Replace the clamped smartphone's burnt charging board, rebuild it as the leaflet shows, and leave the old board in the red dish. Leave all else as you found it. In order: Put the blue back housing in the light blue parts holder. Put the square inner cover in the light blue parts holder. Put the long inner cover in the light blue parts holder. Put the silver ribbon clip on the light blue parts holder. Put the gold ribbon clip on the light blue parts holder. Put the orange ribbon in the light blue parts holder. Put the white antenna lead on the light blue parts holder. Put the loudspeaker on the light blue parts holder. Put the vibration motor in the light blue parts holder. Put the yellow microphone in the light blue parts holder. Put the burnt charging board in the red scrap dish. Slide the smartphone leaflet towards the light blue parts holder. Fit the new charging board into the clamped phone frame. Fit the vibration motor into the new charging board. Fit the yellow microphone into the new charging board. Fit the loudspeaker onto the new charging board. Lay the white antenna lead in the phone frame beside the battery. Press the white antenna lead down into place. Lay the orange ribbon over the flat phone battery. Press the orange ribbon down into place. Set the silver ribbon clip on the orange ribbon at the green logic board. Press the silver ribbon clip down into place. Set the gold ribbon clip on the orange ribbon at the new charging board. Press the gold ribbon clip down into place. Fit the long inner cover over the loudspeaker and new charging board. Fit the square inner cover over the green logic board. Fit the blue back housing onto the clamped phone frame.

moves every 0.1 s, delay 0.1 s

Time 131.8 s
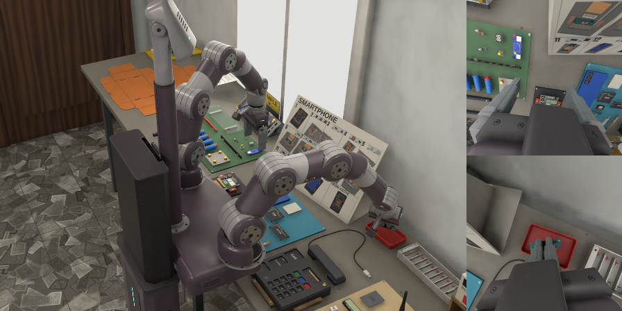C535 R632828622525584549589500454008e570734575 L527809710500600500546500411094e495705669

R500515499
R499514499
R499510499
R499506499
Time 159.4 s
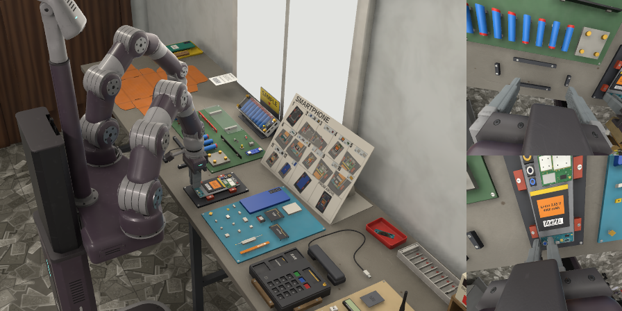C535 R474833678500600500547500412015e460720638 L456809739500600500546500411094e424705698

hold
hold
R499493498
R500488497500498500500
R506487493500488500500
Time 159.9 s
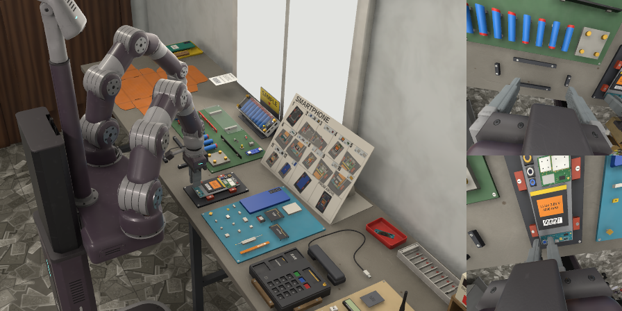C535 R474831678500600500547500412015e460720637 L456809739500600500546500411094e424705698

R513489488500478500500
R518493483500470500500
R521497481500464500500
R522499481500462500500
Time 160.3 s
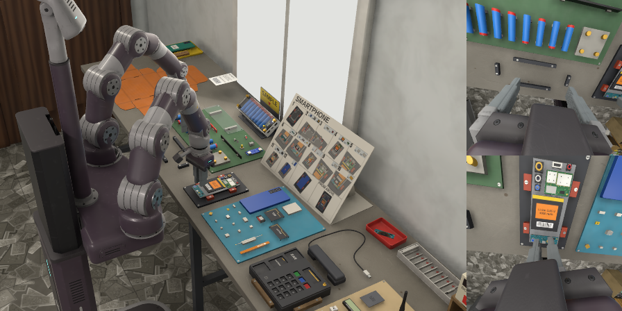C535 R480827672500600500576500435015e462716633 L456809739500600500546500411094e424705698

R522499480500462499500
R521499480500461499500
R521499480500461500500
R522500480500462500500
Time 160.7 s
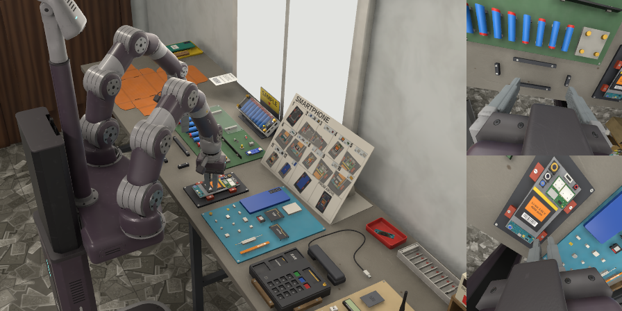C535 R491827663499600501600501496015e469714627 L456809739500600500546500411094e424705698

R522502480500463499500
R521506481499468499500
R518510483499475499500
R512512488500486499500
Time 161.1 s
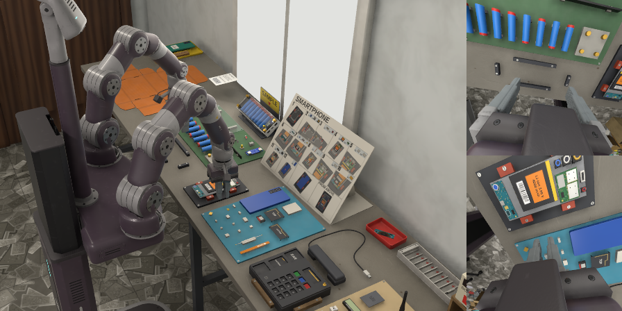C535 R500830655500600500590500543015e476716624 L456809739500600500546500411094e424705698

R506511493
R502506496500499500500
hold
hold
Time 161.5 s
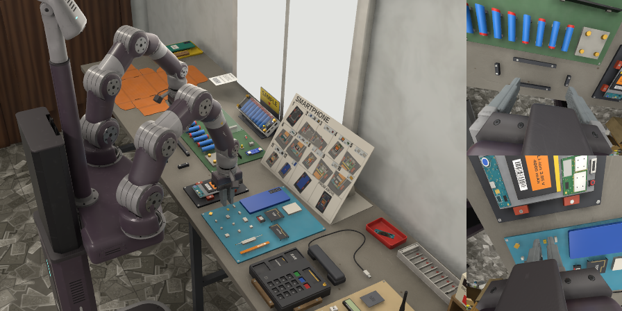C535 R502833653500600500588500547015e478718624 L456809739500600500546500411094e424705698

hold
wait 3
R502508495
R503516492
R502513494
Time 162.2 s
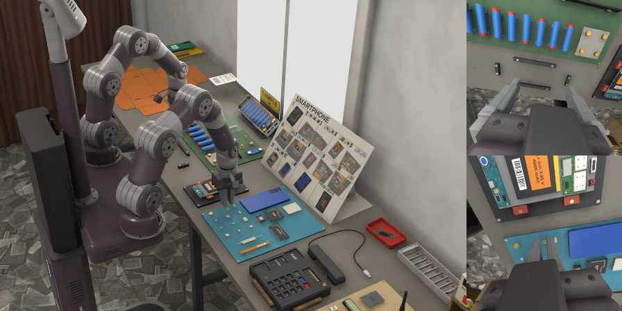C535 R502835652500600500588500547015e478719624 L456809739500600500546500411094e424705698

R501507497
R500503498
R499502499
R499501499
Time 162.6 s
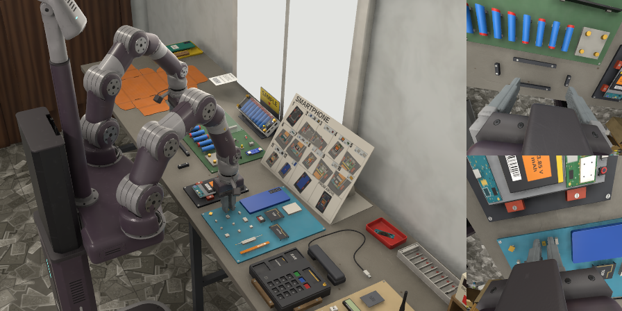C535 R503839651500600500588500547015e480721625 L456809739500600500546500411094e424705698

hold
hold
R499500499500500500485
hold
hold
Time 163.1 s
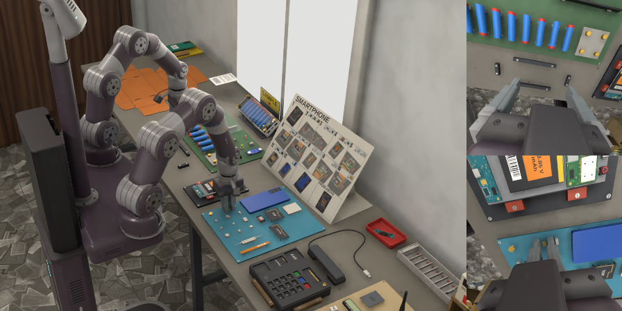C535 R503839651500600500588500547006e480721625 L456809739500600500546500411094e424705698

hold
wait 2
R500497499
R500494499
R500492499
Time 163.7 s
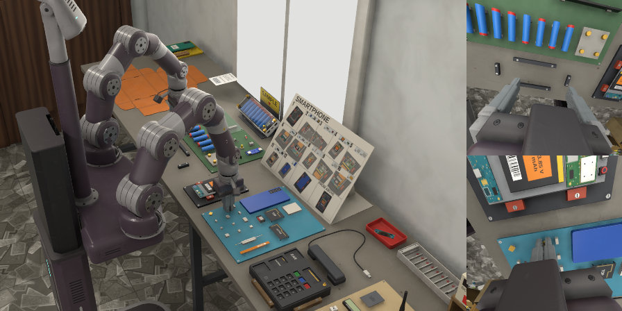C535 R503838651500600500588500547006e480721625 L456809739500600500546500411094e424705698

R499490499
R499484499
R496478501
R484479509
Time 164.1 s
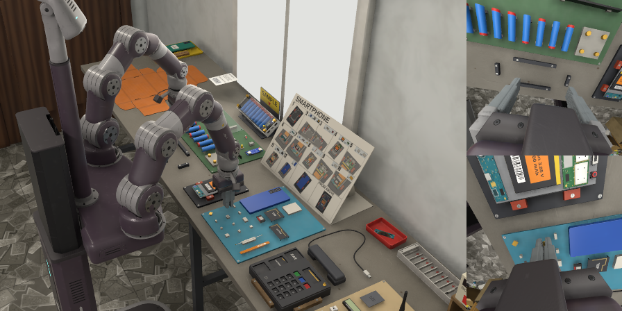C535 R502831651500600500588500547006e477716622 L456809739500600500546500411094e424705698

R471485517
R463492523
R460498524
R464503522
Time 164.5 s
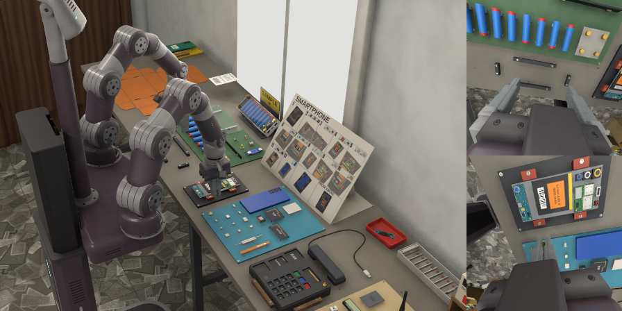C535 R490827660501600500588500547006e470713625 L456809739500600500546500411094e424705698

R470506518
R480508511
R489508505
R495505501
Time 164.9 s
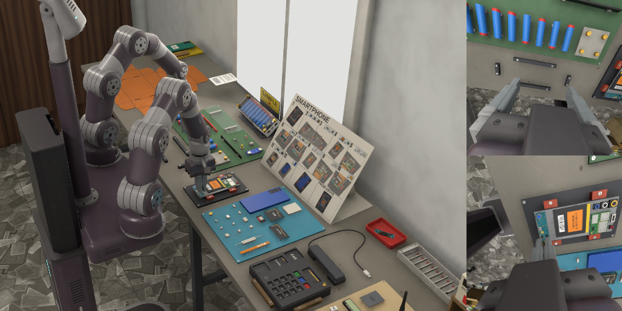C535 R478831667500600500588500547006e463716631 L456809739500600500546500411094e424705698

hold
hold
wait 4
R499504499
R499508499
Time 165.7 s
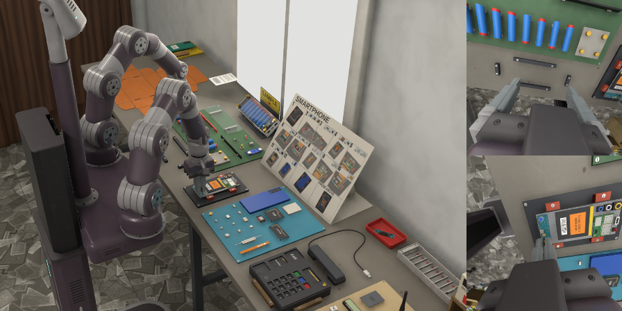C535 R478831667500600500588500547006e463717632 L456809739500600500546500411094e424705698

R500508500
R500505499
R499503499
R500503499
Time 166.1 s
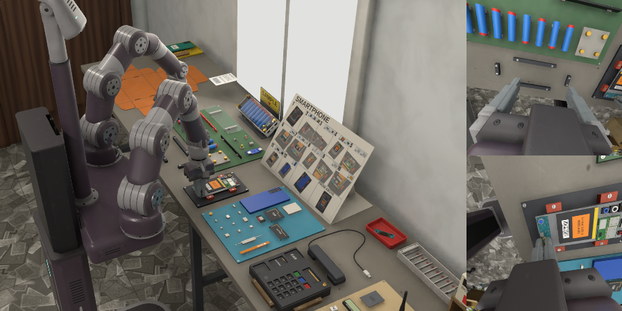C535 R478835667500600500588500547006e463719633 L456809739500600500546500411094e424705698

R500505499
R500507499
R500509499
R500511499
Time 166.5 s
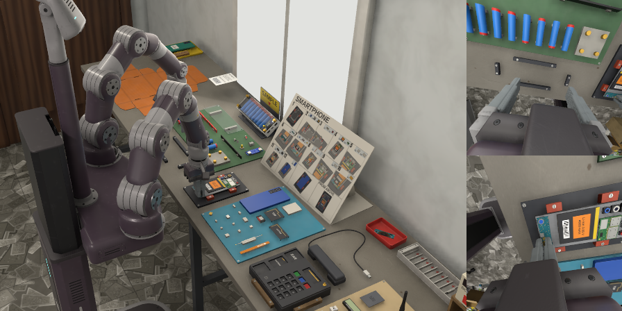C535 R478835667500600500588500547006e464719634 L456809739500600500546500411094e424705699

hold
hold
hold
R500506499
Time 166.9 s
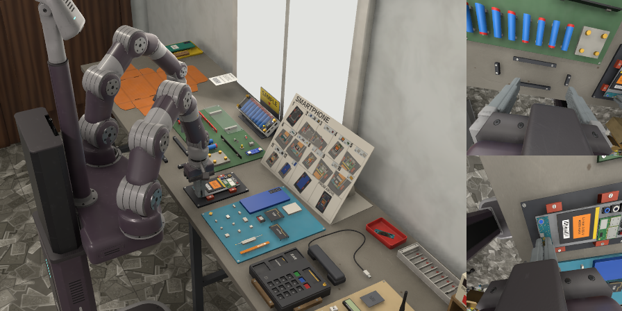C535 R478835667500600500588500547006e464719634 L456809739500600500546500411094e424705699

R500501499
R500499499
R500498499
hold
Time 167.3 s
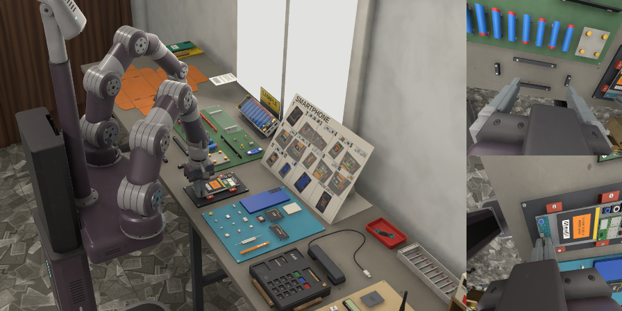C535 R478835667500600500588500547006e463719633 L456809740500600500546500411094e424705699

hold
hold
hold
R500497500500500500510
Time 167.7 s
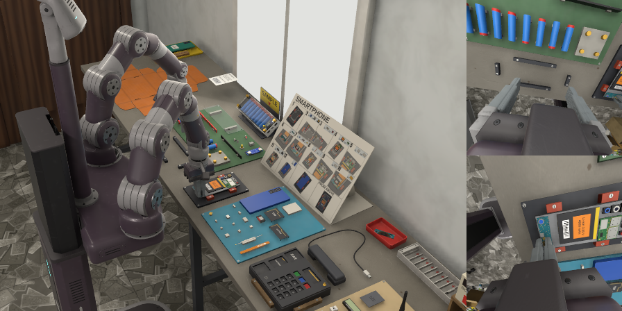C535 R478835667500600500588500547006e463719633 L456809739500600500546500411094e424705698

R500497500500500500507
hold
R499500498
R499498498
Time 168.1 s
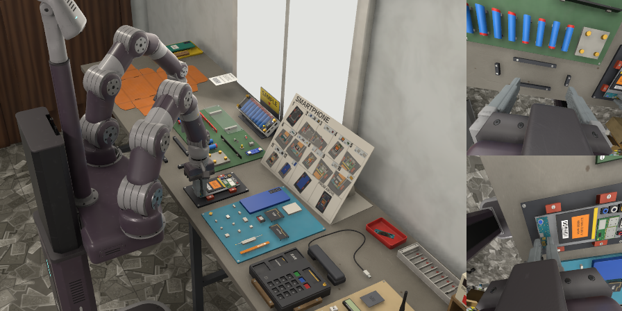C535 R478834667500600500588500547013e463718633 L456809739500600500546500411094e424705698

R500495498
R500494499
hold
hold
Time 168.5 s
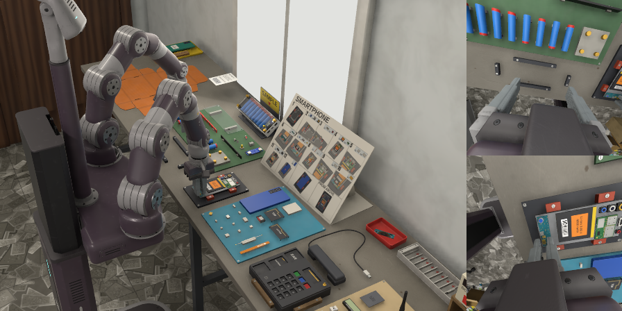C535 R478833667500600500588500547013e463717632 L456809739500600500546500411094e424705698

hold
R500493499500500500525
R502487498501502499500
R511485492501511499500
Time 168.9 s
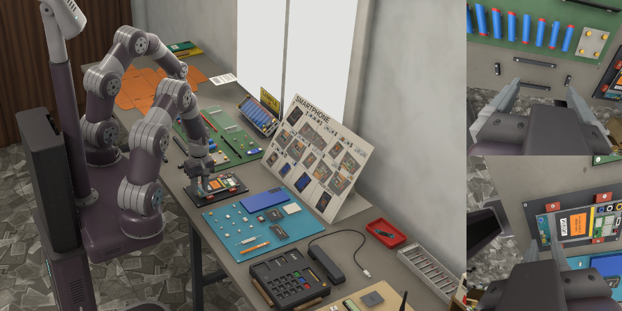C535 R478830667500600500589499546038e463715631 L456809740500600500546500411094e424705698

R523486486501521500500
R535491481502530500500
R542497478503537499500
R544500476503539499500
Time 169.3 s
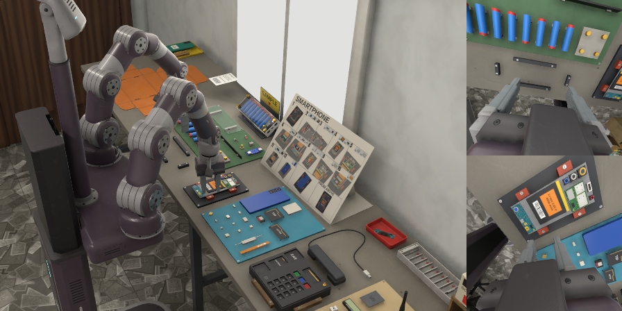C535 R493826660501600503600499504038e470712624 L456809739500600500546500411094e424705698

R544500475502539499500
R545500475502540498500
R545500476502540498500
R545500476502539498500
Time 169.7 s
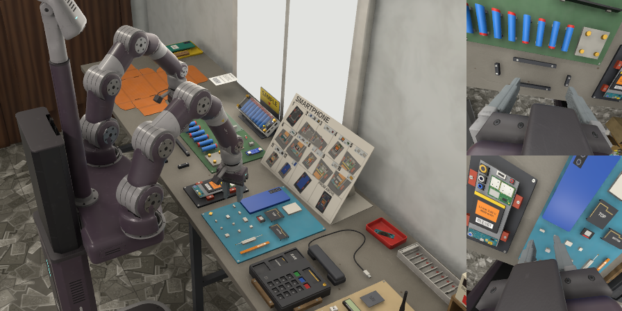C535 R510826650505600505588499453038e477713619 L456809739500600500546500411094e424705698

R544501475502538499500
R539506478502532499500
R532512483502524498500
R520513489501513498500
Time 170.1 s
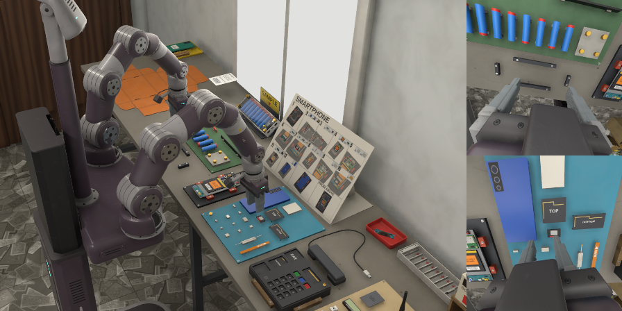C535 R529829640508600505549501413038e489718613 L456809739500600500546500411094e424705698

R509512494
R503507497
hold
hold
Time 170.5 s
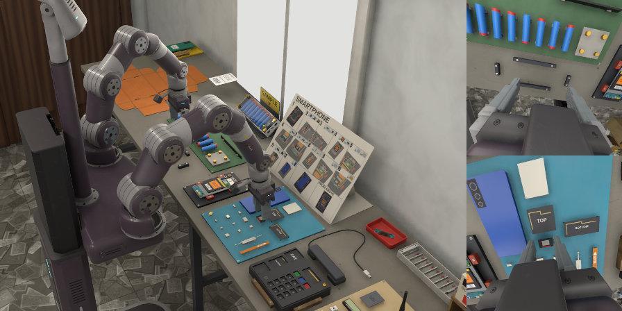C535 R532833638509599505546500411038e491720613 L456809739500600500546500411094e424705698

hold
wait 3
R499505498
R499509497
R499508497
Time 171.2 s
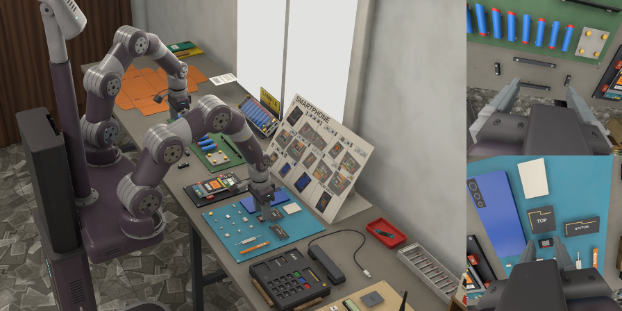C535 R532834638510599505547500412038e492721613 L456809739500600500546500411094e424705698

R499505499
R499503499
hold
hold
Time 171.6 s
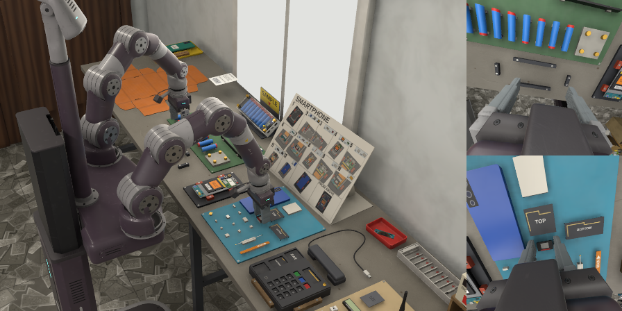C535 R532837638510599505547500412038e493723613 L456809739500600500546500411094e424705698

hold
R500499500500500500462
hold
R499500499
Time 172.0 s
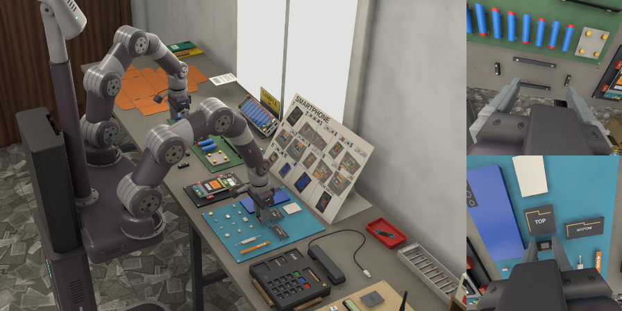C535 R532837638509599505547500412031e493723613 L456809739500600500546500411094e424705698

hold
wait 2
R500497499
R500494499
R499485500
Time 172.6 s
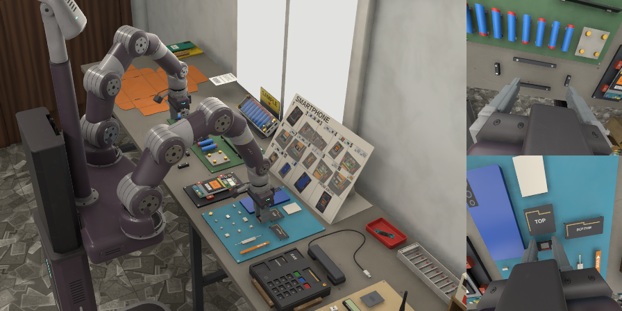C535 R532836637509599505547500412031e492722613 L456809739500600500546500411094e424705698

R497477502
R485477510
R472482519
R464489525
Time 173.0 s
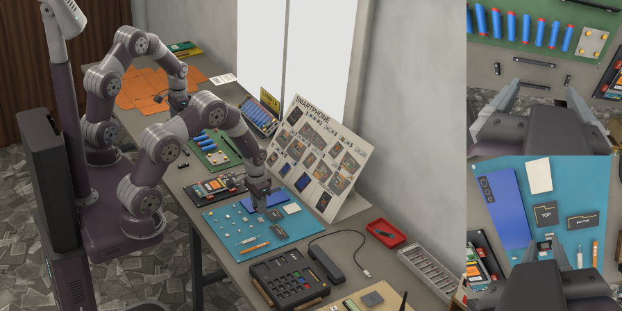C535 R527828641510599505547500411031e488717613 L456809739500600500546500411094e424705698

R459496527
R458500528
R458500528
R458500528
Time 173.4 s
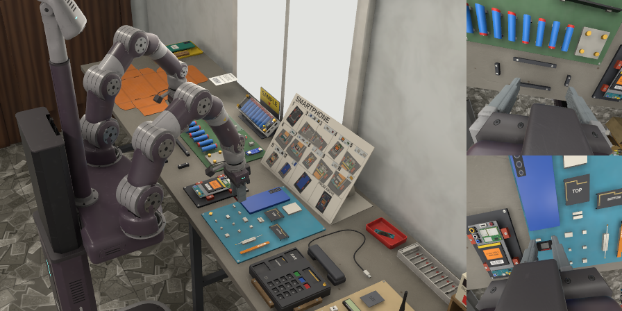C535 R510826653510599504546499411031e478714619 L456809739500600500546500411094e424705698

R458499529
R458499529
R459501528
R463504525
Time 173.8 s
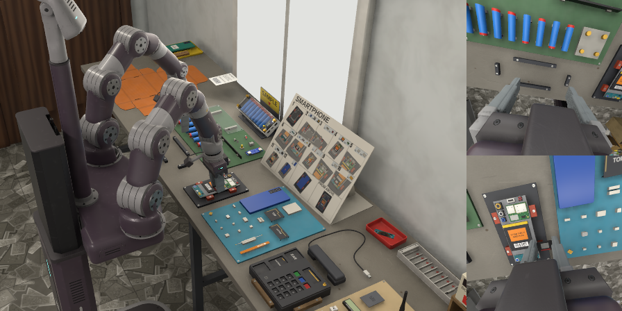C535 R490826668510599504546499411031e465714628 L456809739500600500546500411094e424705698

R470507520
R480510513
R489510506
R496506502
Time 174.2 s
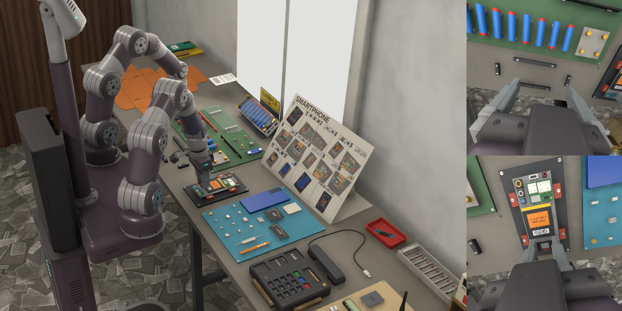C535 R481830675510599505546499411031e460717633 L456809739500600500546500411094e424705698

R499502500
hold
hold
hold
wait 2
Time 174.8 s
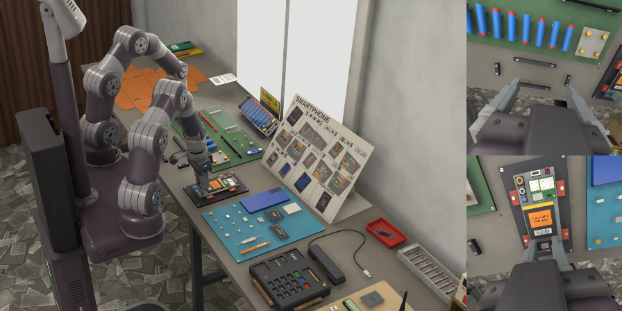C535 R480831675510599505547500411031e460718634 L456809739500600500546500411094e424705698

R500503498
R500508498
R500508499
R500505500
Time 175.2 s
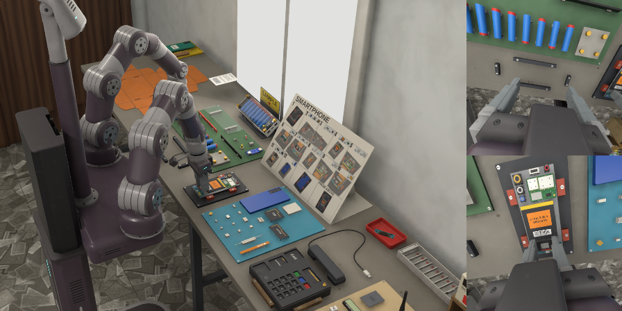C535 R480833675509599504547500412031e461719634 L456809739500600500546500411094e424705698

R499502499
R500502499
R500505499
R500508499
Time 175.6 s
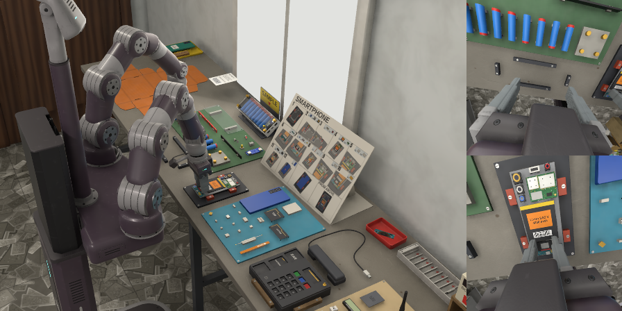C535 R480834675510599505547500412031e461720635 L456809739500600500546500411094e424705699

R500511499
R500513499
hold
hold
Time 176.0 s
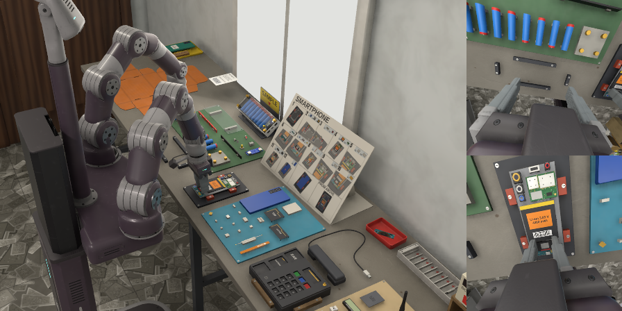C535 R480834675510599505547500412031e461721636 L456809739500600500546500411094e424705699

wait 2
R500507499
R500502499
R500499499
R500498499
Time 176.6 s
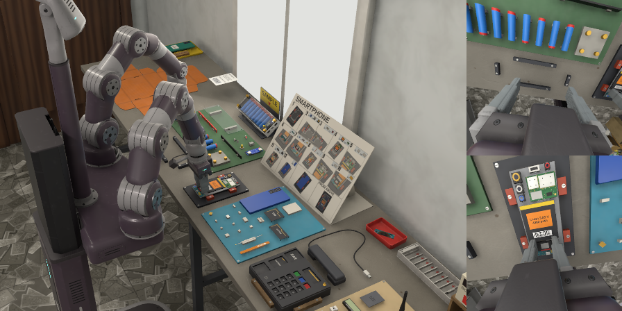C535 R480834675509599505547500412031e461720635 L456809739500600500546500411094e424705699

hold
hold
hold
R500497499500500500510
R500497499500500500507
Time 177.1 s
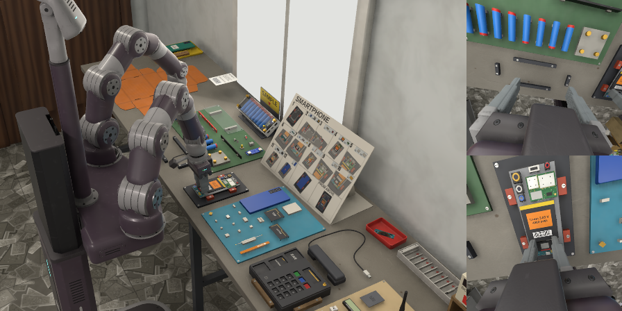C535 R480834675509599505547500412033e461720635 L456809740500600500546500411094e424705698

hold
hold
hold
R500497499
R500494499
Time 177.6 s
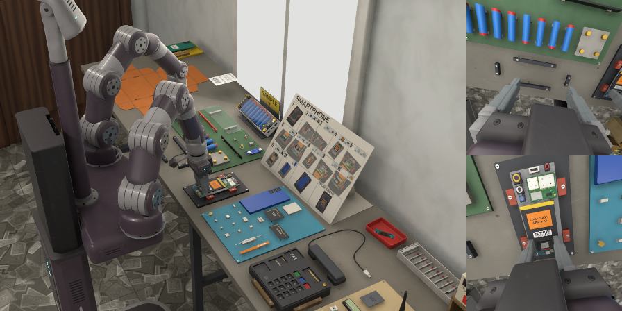C535 R480834675509599505547500412038e461720635 L456809739500600500546500411094e424705698

hold
hold
hold
R500493499500500500472
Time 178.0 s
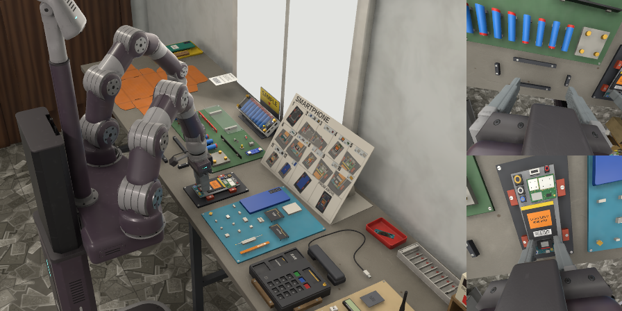C535 R481832675509599505547500411038e461719634 L456809739500600500546500411094e424705698

R501486497
R507484486500500501500
R515485474
R522491464499500502500
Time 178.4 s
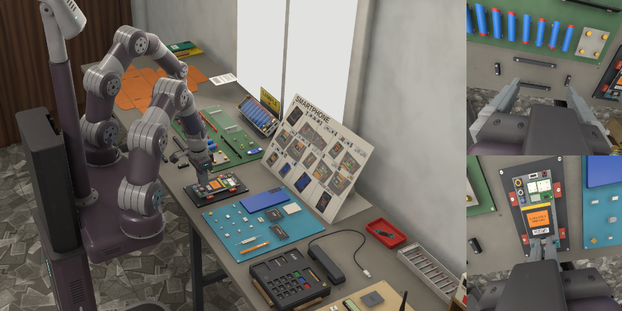C535 R482828673509599505547500412009e461715631 L456809740500600500546500411094e424705698

R526497458
R528499455499500501500
R527500454498500502500
R527500454498500502500
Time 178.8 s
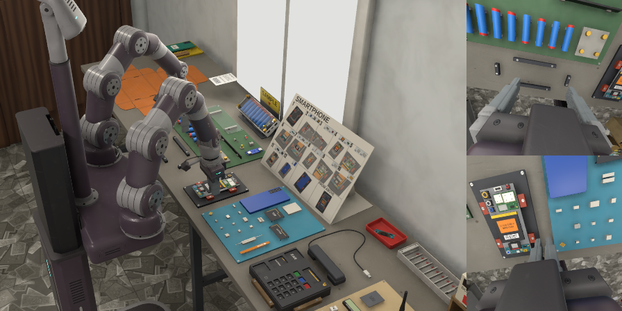C535 R494826653506600504547501412009e470710619 L456809739500600500546500411094e424705699

R528500455498500501500
R528500454498500501500
R528500454498500502500
R528500455
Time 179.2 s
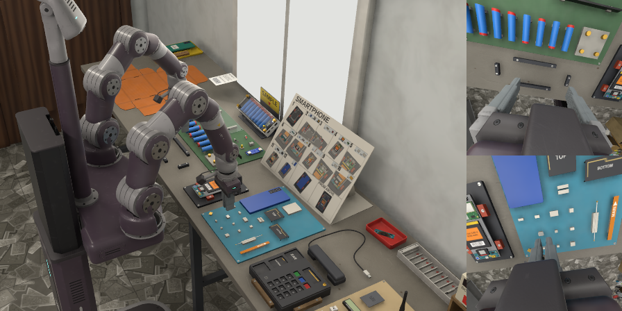C535 R505826636503600503547501412009e476709611 L456809739500600500546500411094e424705699

R528501456498501501500
R524508461498501501500
R519514469
R512516480
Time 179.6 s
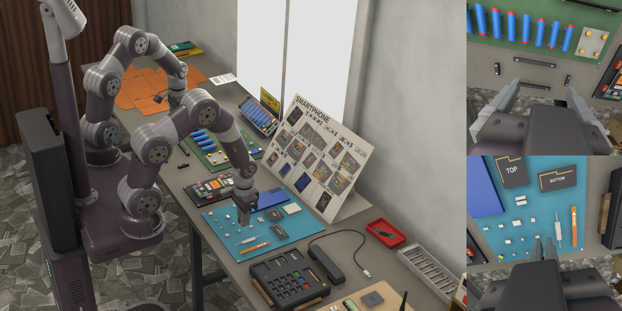C535 R517828615500600501546501411009e487712600 L456809739500600500546500411094e424705698

R505514490
R501507496
R500502499
hold
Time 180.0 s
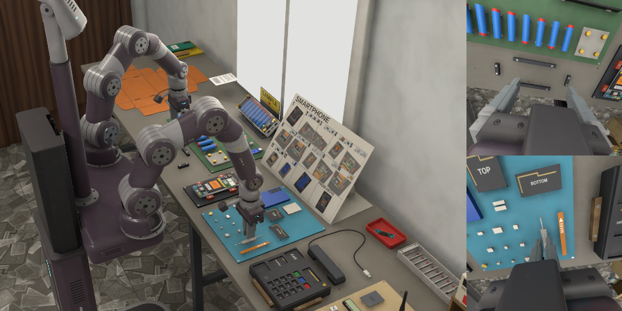C535 R520833612500600501546501411009e490714599 L456809739500600500546500411094e424705698

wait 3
R499499499
hold
hold
R500505499
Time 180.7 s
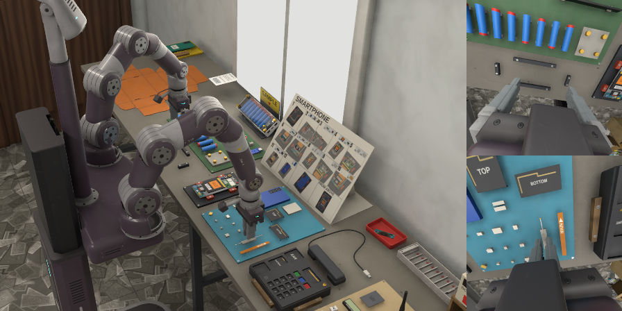C535 R520833612500600500546500411009e490714600 L456809739500600500546500411094e424705698

R501510498500499500500
R500509499
R500506499500500500500
R500503499
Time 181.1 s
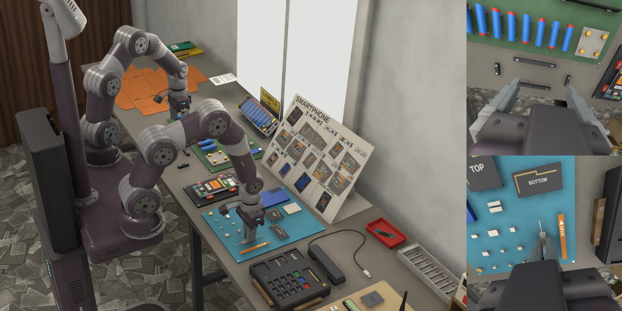C535 R520837611500600500547500412009e492717600 L456809739500600500546500411094e424705698

R499502499
hold
hold
R499500500500500500491
